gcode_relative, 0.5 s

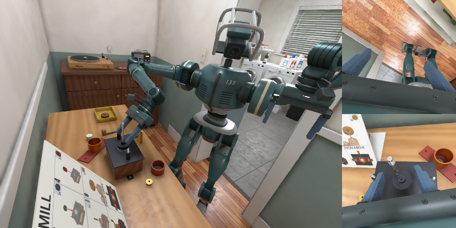R 580 -178 140, 73 -13 -67, -17 -99 1, 61. L 357 312 316, 0 0 -100, 0 -100 0, 110. Base. Camera 912 220 529, -76 -45 -47, -56 82 13

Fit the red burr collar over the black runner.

T1 G91 G1 X-4.9 Y12.1 Z95.7
